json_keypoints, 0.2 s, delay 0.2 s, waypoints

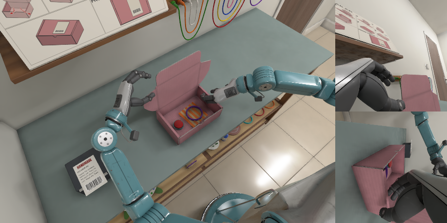R 575 10 874, 70 16 -69, -22 98 0, 29, tips 15 25 124, 21 70 125, 4 68 125. L 590 259 1041, 30 -88 -38, -71 6 -70, 47, tips 15 -16 125, 21 -77 126, 4 -78 126. Base. Camera 191 355 1547, 48 -19 -86, -40 -92 -2
{"right": {"points": [491.0, -8.5, 957.6, 580.7, -13.7, 874.3, 569.9, 34.5, 874.3], "thumb": [14.9, 24.7, 124.3], "index": [21.2, 69.7, 125.2], "middle": [4.5, 68.4, 124.9]}, "left": {"points": [554.0, 363.7, 1086.0, 566.4, 260.7, 1017.1, 613.5, 256.5, 1064.0], "thumb": [15.4, -16.1, 124.6], "index": [20.9, -77.4, 125.7], "middle": [3.7, -78.0, 125.8]}, "base": [0.0, 0.0, 0.000]}

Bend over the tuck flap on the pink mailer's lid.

{"right": {"points": [506.3, -3.3, 919.0, 594.7, -2.8, 835.7, 586.5, 34.2, 835.8], "thumb": [15.0, 30.7, 124.3], "index": [21.2, 63.7, 125.2], "middle": [4.5, 60.9, 125.2]}, "left": {"points": [563.5, 325.4, 1089.6, 575.8, 222.5, 1020.5, 622.8, 218.1, 1067.8], "thumb": [15.5, -15.7, 124.6], "index": [20.9, -77.6, 125.7], "middle": [3.8, -78.2, 125.9]}, "base": [0.4, 0.3, 0.000]}
